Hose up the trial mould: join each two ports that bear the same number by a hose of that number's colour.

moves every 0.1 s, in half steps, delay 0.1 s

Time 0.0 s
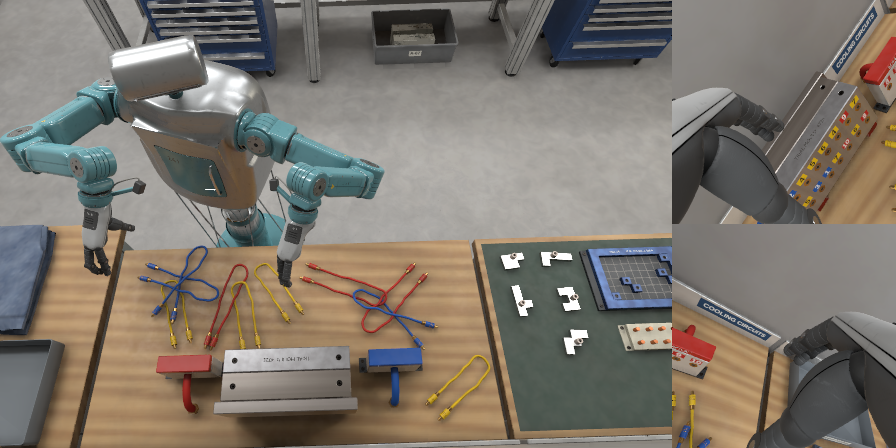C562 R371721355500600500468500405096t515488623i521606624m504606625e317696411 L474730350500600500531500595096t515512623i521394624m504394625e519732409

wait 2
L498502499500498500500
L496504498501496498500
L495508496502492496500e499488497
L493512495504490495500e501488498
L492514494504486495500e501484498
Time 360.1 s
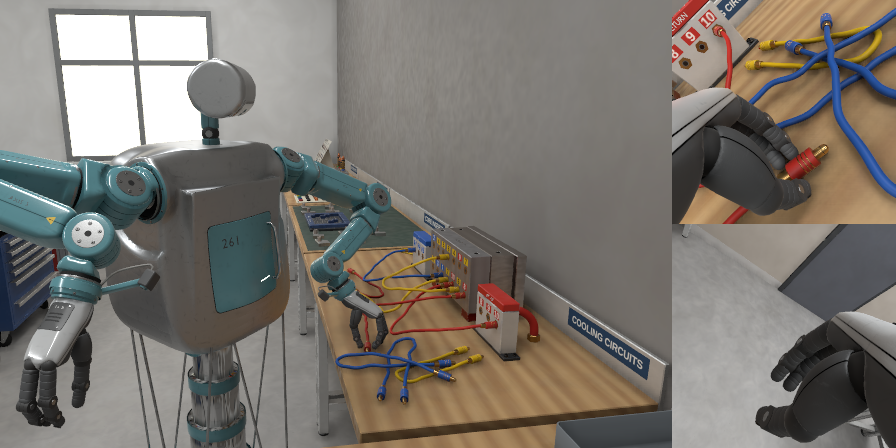C513 R410598400500600500477500403027t515526624i521568625m504568625e348522434 L518653559501599489400502509019t515470624i521436625m504436625e523573623

Lt500496500i500505500m500504501
Lt499500500i500500499m500504501
Li500499500m500504501
Lm500505500
Lm500506500
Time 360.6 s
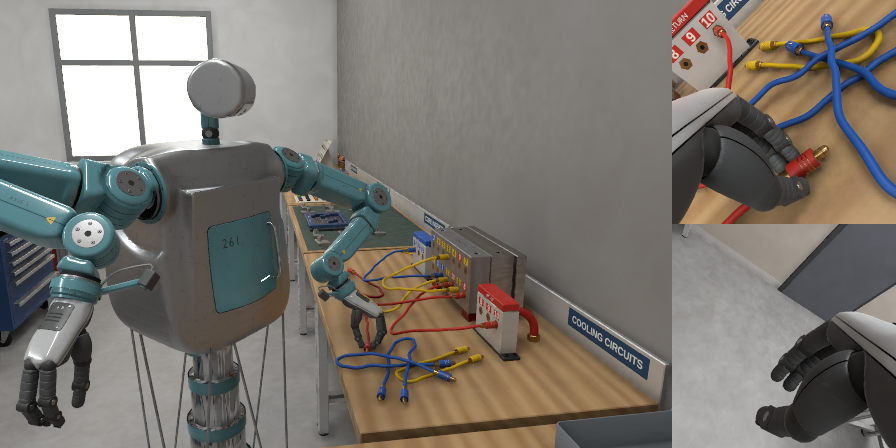C513 R410598400500600500477500403027t515526624i521568625m504568625e348522434 L518653559501599489400502508015t515469625i521438626m504441626e523573623

Lt500497499i500502499m500501499
Lt502482494i499511496m500504497
Lt504468487i499520492m500508495
Lt505460480i499525489m501513494
L499502502t505462481m501513494
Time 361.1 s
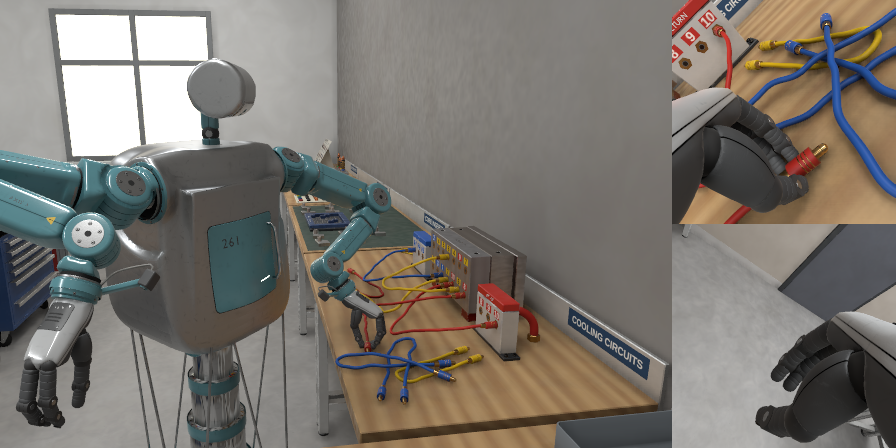C513 R410598400500600500477500403027t515526624i521568625m504568625e348522434 L518654559501599489400502509011t515466624i521440625m504442625e523573623

Li499525488
L500504500
L500506500t505463480
L500508500
hold
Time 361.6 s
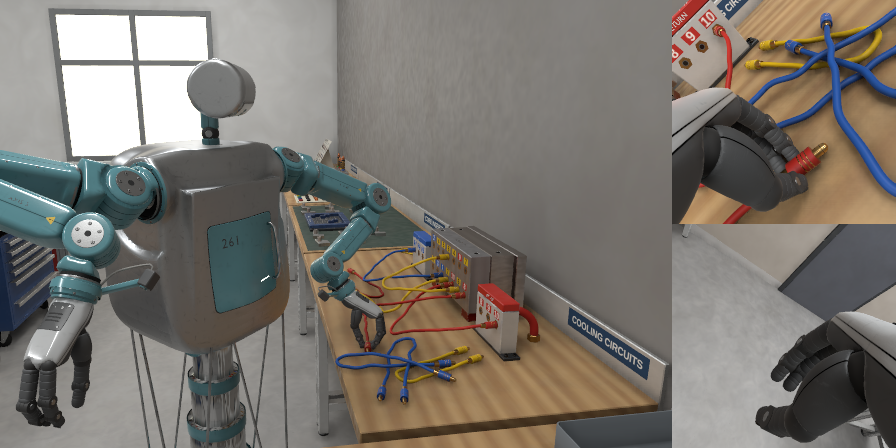C513 R410598400500600500477500403027t515526624i521568625m504568625e348522434 L518654559501599489400502508010t515466624i522440625m504443624e523573623

hold
L504486500e505488503
L508462502t505462480i498526488m500514494e506474510
L517444503
L521438503
L539428500500498500500
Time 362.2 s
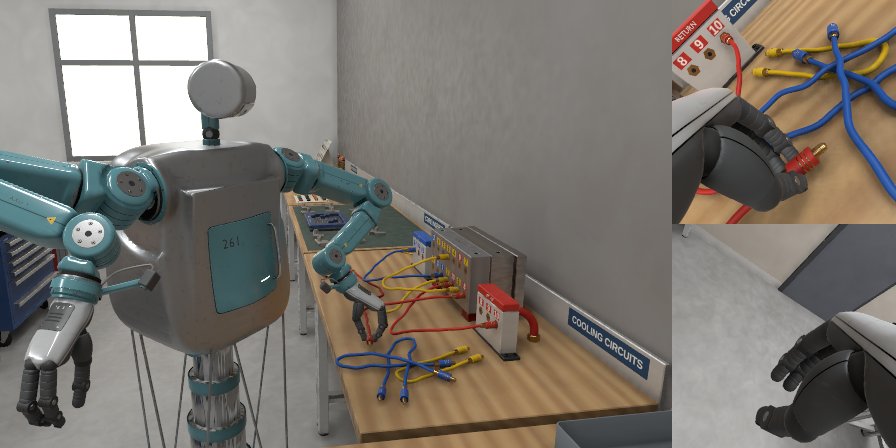C513 R410598400500600500477500403027t515526624i521568625m504568625e348522434 L520645559501599489400502509010t515466624i520439625m503443625e524567627

L560418496499492502500
L578416497501478503500
L582422502502464501500
L563434512500452500500e513470489
L536448521499444502500
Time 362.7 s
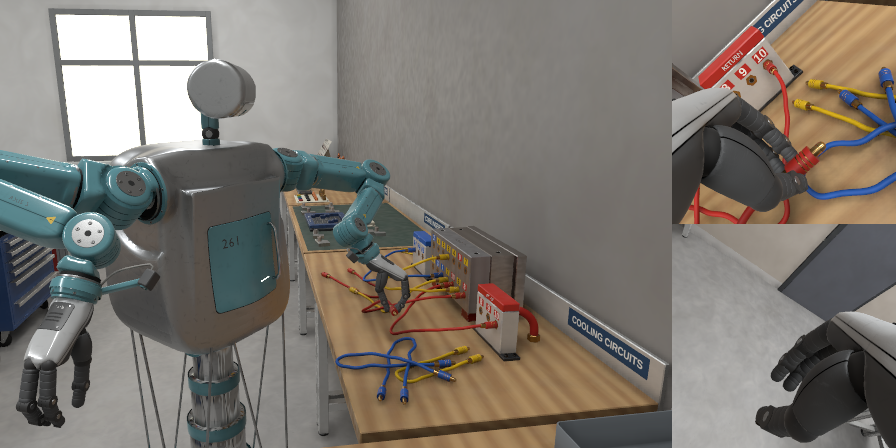C513 R410598400500600500477500403027t515526624i521568625m504568625e348522434 L537625559501599489401500489010t515466624i520439625m502443625e524555631

L520460528499442502500
L519468530502442501500
L532474524502442501500
L544482517502442501500
L547486514500442500500
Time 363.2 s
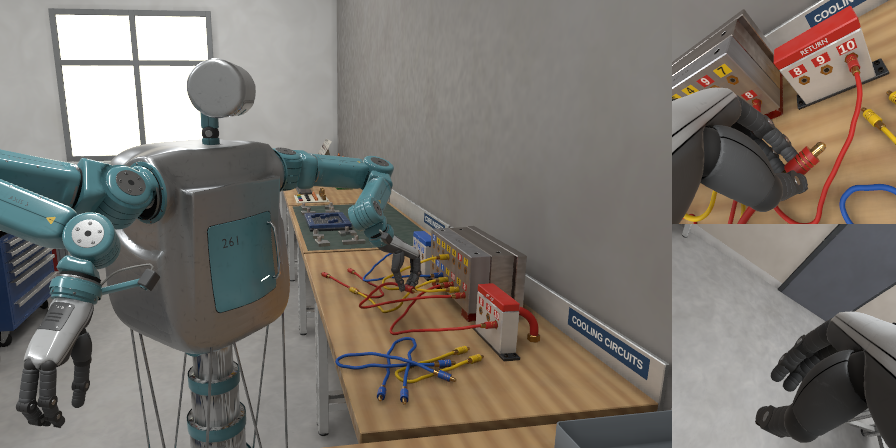C513 R410598400500600500477500403027t515526624i521568625m504568625e348522434 L545616566505599490420499440010t515466624i520439625m502443625e528554626

L548488512499442502500e517496471
L548490512499440502500e517496471
L550494513500442500500e516500470
L548506512500444500500e513506470
L547522511500448500500
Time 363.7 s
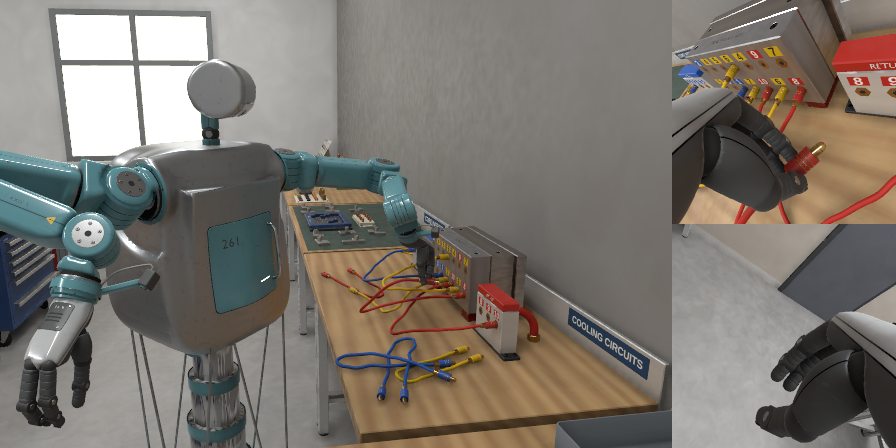C513 R410598400500600500477500403027t515526624i521568625m504568625e348522434 L558613570509599493461497408010t515466624i520439625m502443625e532554618

L543542509500454500500
L542558508500458500500
L538570506499464497500
L534576506499468497500
L525570505500476500500
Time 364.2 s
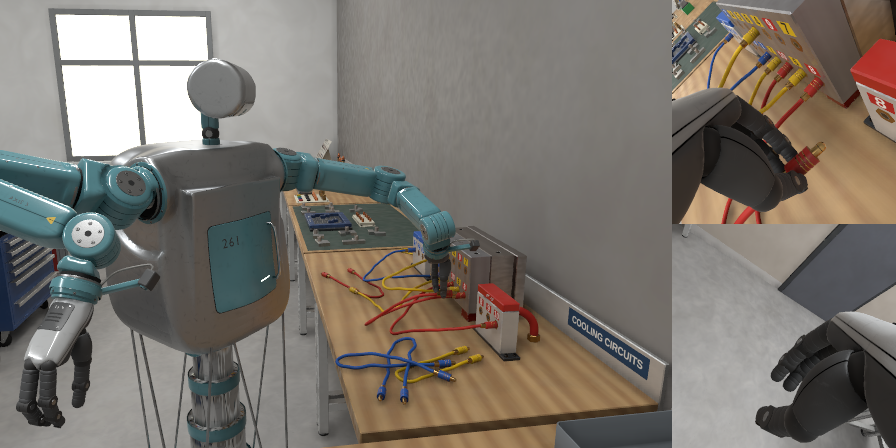C513 R410598400500600500477500403027t515526624i521568625m504568625e348522434 L569627572511599497500497400010t515466624i520439625m502443625e534562609

L519556504500482500500
L511532502
hold
hold
hold
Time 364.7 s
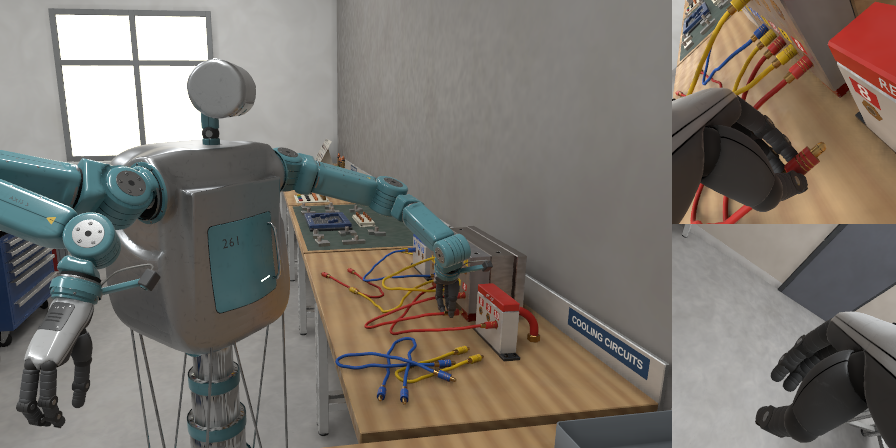C513 R410598400500600500477500403027t515526624i521568625m504568625e348522434 L573637572511599498511497401010t515466624i520439625m502443625e534565605

hold
L520500502500502500500
L541500506500504500500
L550498506499506502500e509490477
L546498504
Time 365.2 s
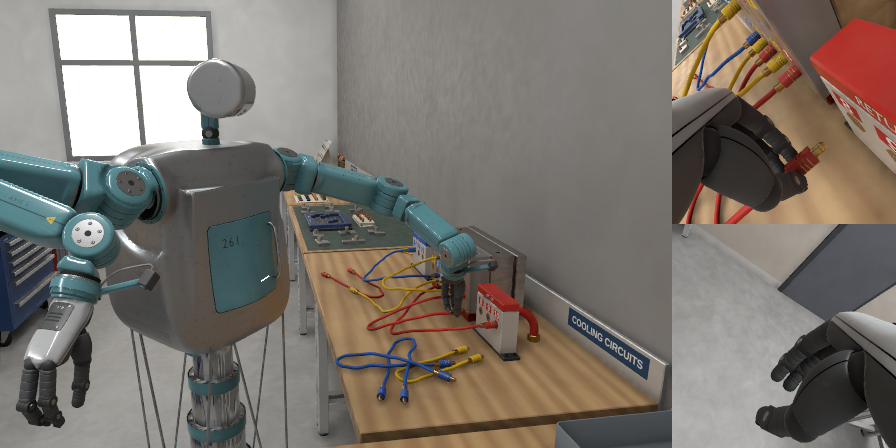C513 R410598400500600500477500403027t515526624i521568625m504568625e348522434 L579637573510599497508496400010t515466624i520439625m502443625e534565602

L535498504500504500500
L524500503
L521498503500500500500
L520498502500498500500
L518498501501496498500
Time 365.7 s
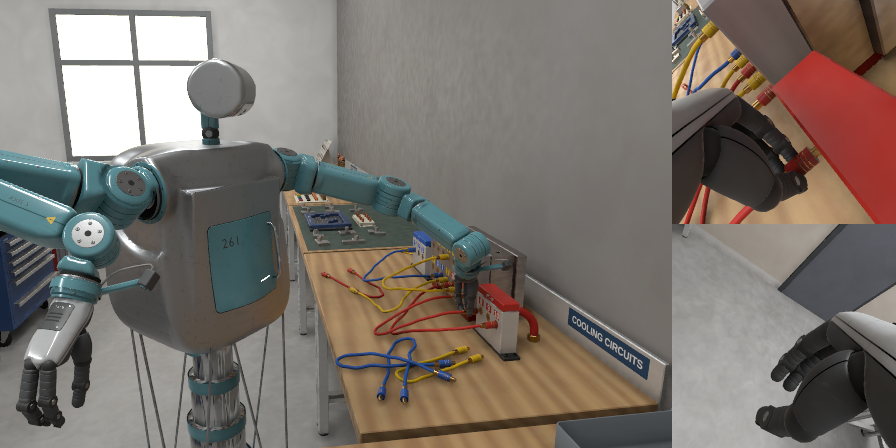C513 R410598400500600500477500403027t515526624i521568625m504568625e348522434 L586637574509600497507497400010t515466624i520439625m502443625e535564598

L520498502499494497500
L515498502
hold
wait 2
Lt506465483i500525489m502513494
Lt504480493i501513495m502505497
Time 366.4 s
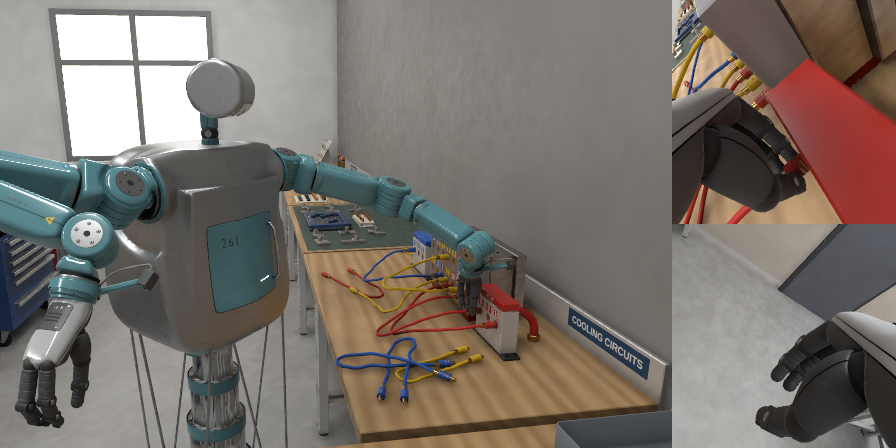C513 R409598400500600500477500403027t515526624i521568625m504568625e348522434 L588637574510599497510496401010t514465624i519439625m502443625e535565596

Lt502500499i501499499m502495499
Lt502507501i500494500m502491500
L509500501501500498500t503508501i500494500m501491500
Lt502508501m501493500
Lt500503500m500498500
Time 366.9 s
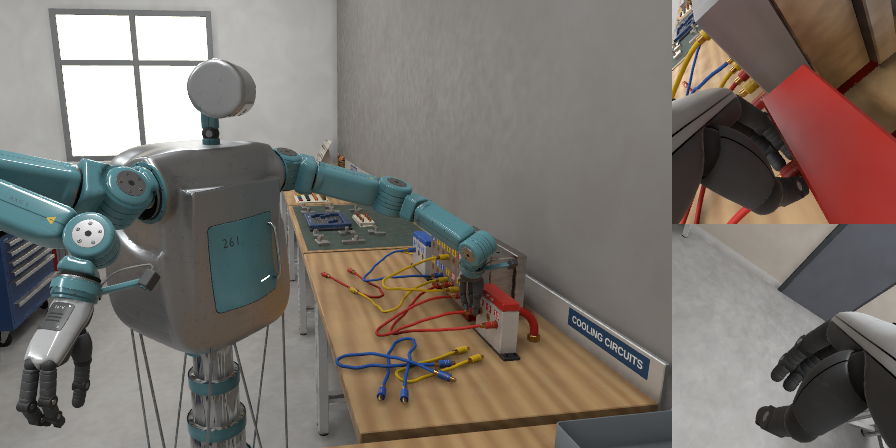C513 R410598400500600500477500403027t515526624i521568625m504568625e348522434 L589637574511599497510496401024t515472624i521434625m504433625e536565595

Li500501500m500501500
L493502500i500501500
L482504499501496498500
L475504499499494497500
L472504500499494497500t500499500
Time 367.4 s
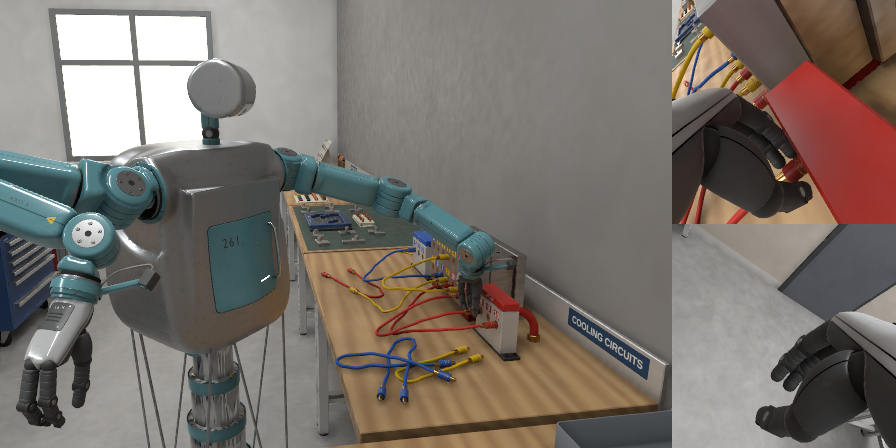C513 R410598400500600500477500403027t515526624i521568625m504568625e348522434 L587637574512599498512497401025t515474624i521433625m504433625e535565598

L477502500499496497500
L488502500501498498500
hold
hold
Lt500495500i500504500m500505500
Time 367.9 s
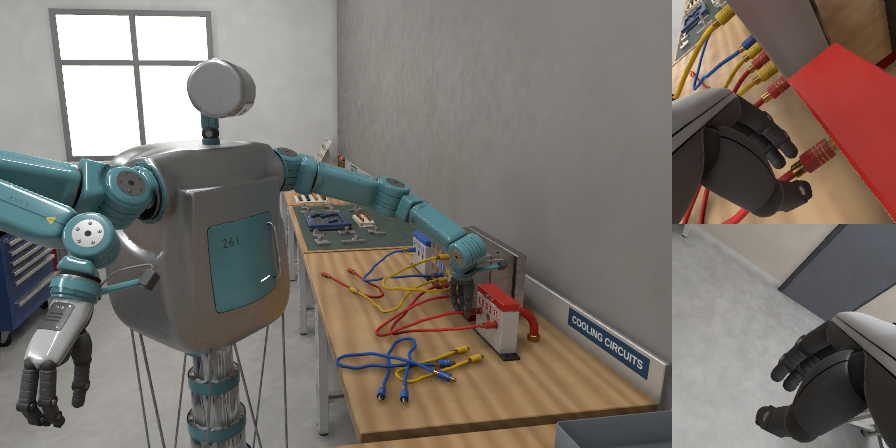C513 R410598400500600500477500403027t515526624i521568625m504568625e348522434 L583638574513599499514497401025t515473624i521433625m504433625e535565600

hold
Li500505500m500505500
Lt500496500i500505500m500505500
Lt500496500i500505500m500505500
Lt500498500i500505500m500505500
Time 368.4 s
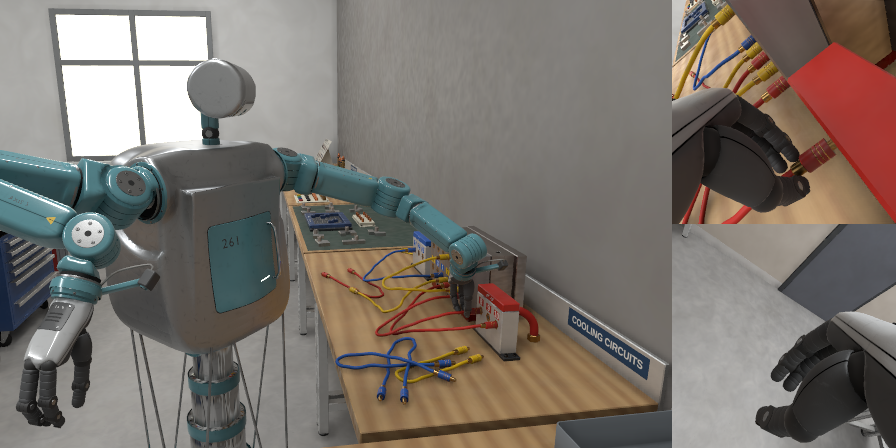C513 R410598400500600500477500403027t515526624i521568625m504568625e348522434 L583638574513599498514497401013t516468624i521440625m504440625e535565600

L500500500t500501500i500505500m500505500
Lm500505500
Li500500499m500505500
Lm500506500
Li500499500m500506500
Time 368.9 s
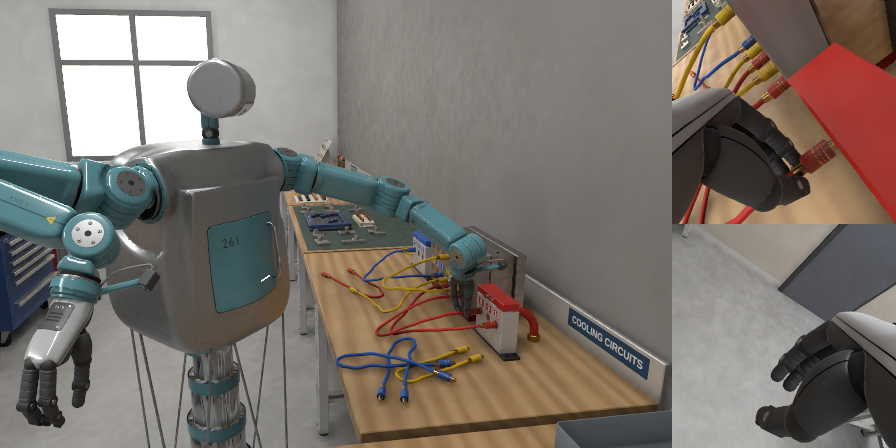C513 R410598400500600500477500403027t515526624i521568625m504568625e348522434 L583638575513599499514497401010t515469625i521443625m504446626e535565600

Lm500507499
Lt501481494i499509497m501507496
Lt504464485i499521491m501512492
Lt506453474i498527485m502517489
Lt506455475m502517490
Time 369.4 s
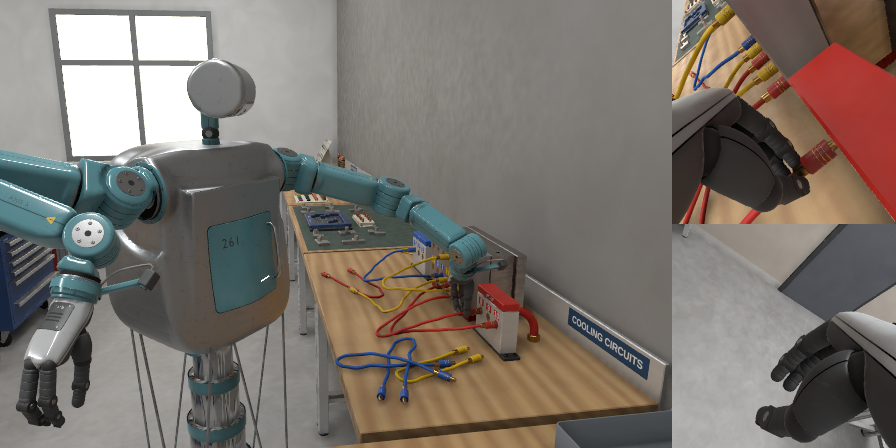C513 R410598400500600500477500403027t515526624i521568625m504568625e348522434 L583638574513599498514497401005t515467624i517446624m502449626e535565600

hold
Lt507456475i500526486m503517490
Lm502518490
Lt507456475
hold
L503500502500498504500t507455475i499527485m502519489
L504496505498498511500
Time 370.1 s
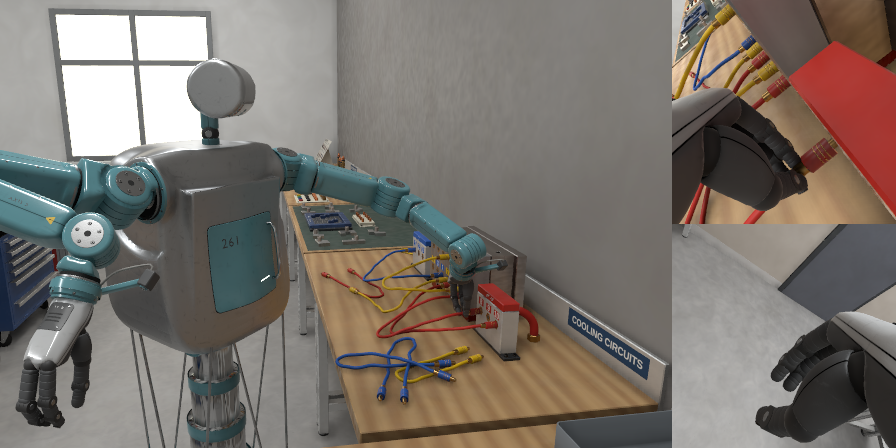C513 R410598400500600500477500403027t515526624i521568625m504568625e348522434 L583638574513599498513497401004t515466624i520446624m504449626e535565599

L508494507497498510500
L514496508
L520496509501498498500
L524496510
L528496512500498496500
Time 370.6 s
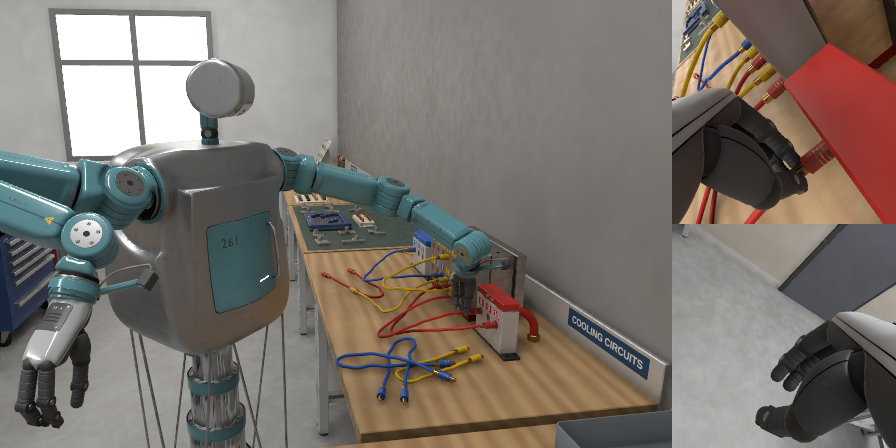C513 R409598400500600500477500403027t515526624i521568625m504568625e348522434 L584637575508600497514496401004t515466624i520446625m504448627e535565598

L527496514500496496500
L527494514501496494500
L527496514
L518498508500498496500
L501502503501498498500
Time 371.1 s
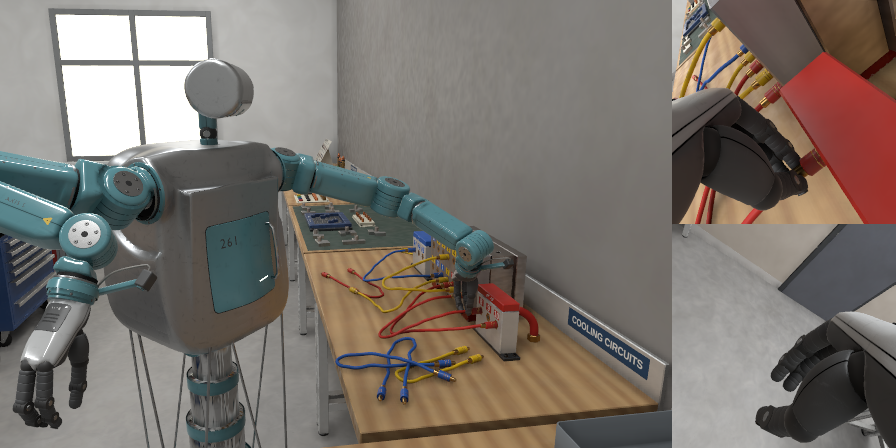C513 R409598400500600500477500403027t515526624i521568625m504568625e348522434 L585637575508600497514496401004t514467625i520447624m503448627e535565597

L495504501500498500500
hold
L499502502
L499502502
hold
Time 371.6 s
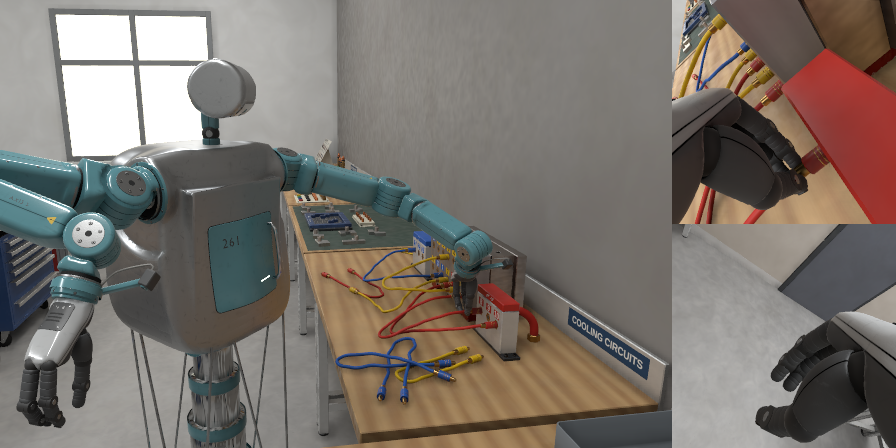C513 R410598400500600500477500403027t515526624i521568625m504568625e348522434 L584637575508600497514496401004t515466624i521447624m504448627e535565598

L503500502
L509498505
L517498507501498498500
L522496511500498496500
L523496512
hold
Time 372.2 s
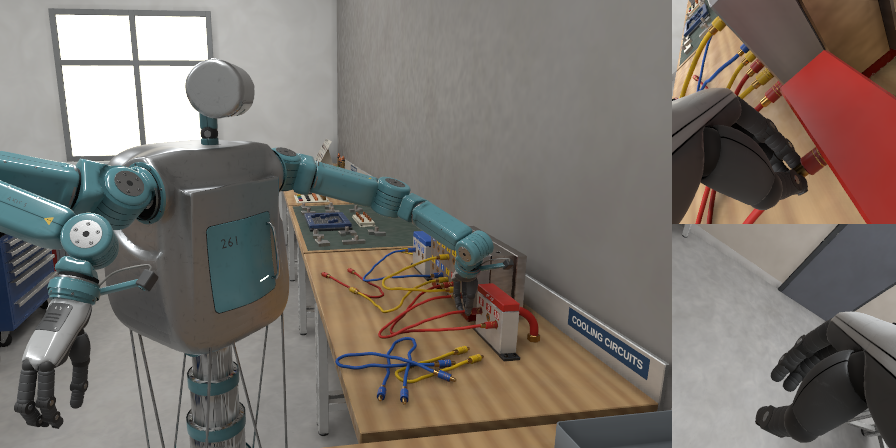C513 R409598400500600500477500403027t515526624i521568625m504568625e348522434 L585637575508600497514496401004t514466625i520447624m504448627e535565597

hold
hold
L525498513500496496500
L529500515501494494500
L527500514501490494500
L527500514500486496500
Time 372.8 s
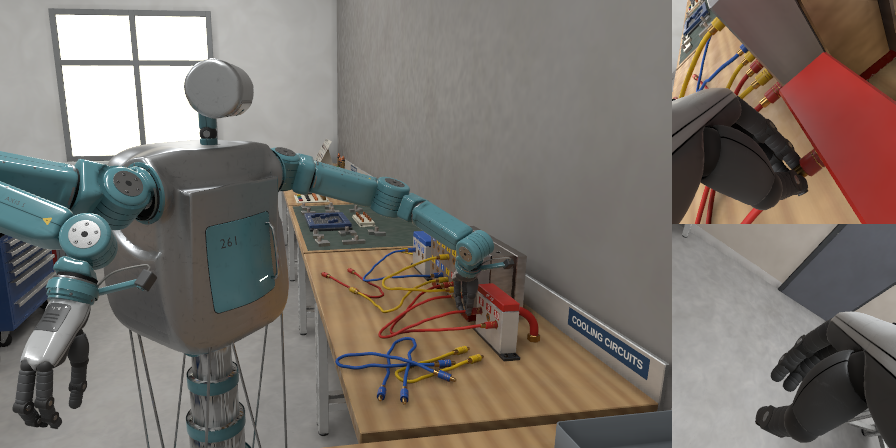C513 R409598400500600500477500403027t515526624i521568625m504568625e348522434 L585637575508600498516496401004t514467625i520447624m503448627e535565597

L529498515500494500500t507453474i498527485
L529498515499506502500
L528498516500512496500
L526500515502512489500
L524502514502500485500t508452473m502521488
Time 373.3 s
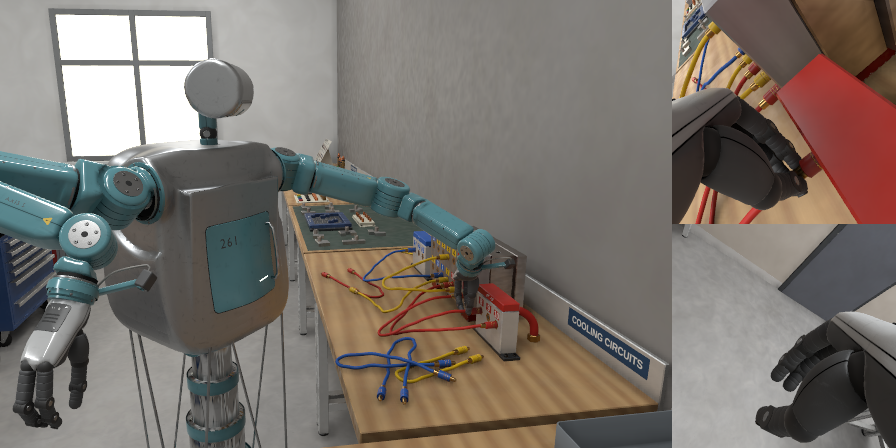C513 R409598400500600500477500403027t515526624i521568625m504568625e348522434 L585636575507600497510496401004t513467625i521448625m503449627e535565598

L525502513502490485500
L526500511502490492500
L528500512500494500500
hold
hold
